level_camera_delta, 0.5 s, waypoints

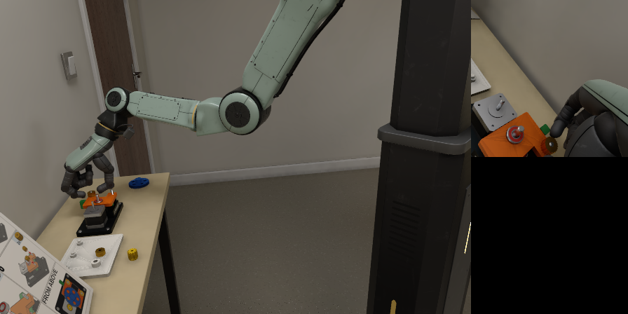R -409 422 857, 0 100 0, -90 0 -44, 13, tips 21 34 128, 23 80 130, 8 52 85, -13 50 73. Base. Camera 1313, -2 36 93, 100 6 0

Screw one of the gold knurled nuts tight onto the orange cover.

R500498500500493500499t501501500i500498500m499501504r500498506 B500500501
